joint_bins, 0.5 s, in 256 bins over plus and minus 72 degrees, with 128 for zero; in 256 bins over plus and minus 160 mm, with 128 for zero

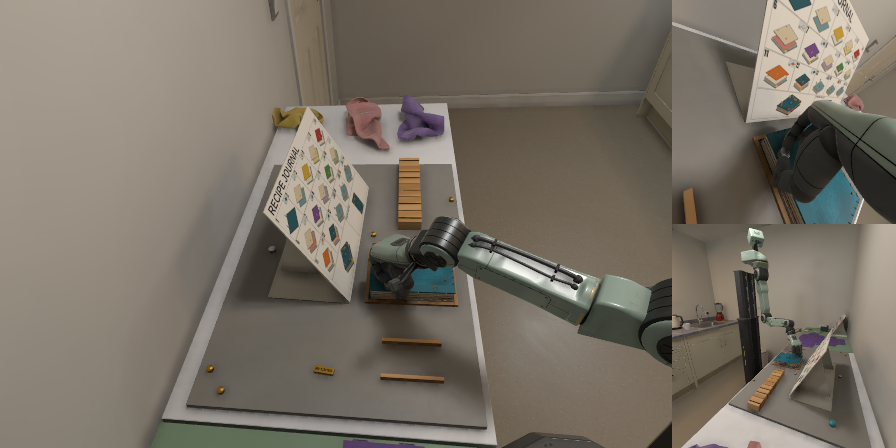R joints 28 1 93 -16 -58 27, 524 -267 47, 2 -2 -100, 64 -77 3, 4, tips 22 38 129, 24 70 130, 8 54 76, -13 52 68. Torso joints 829. Base. Camera 499 372 817, 15 -73 -67, -99 -12 -8

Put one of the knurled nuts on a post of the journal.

113 138 115 96 97 197 0 128 128 128 128 128 128 128 128 128 128 128 128 128 128 128 128
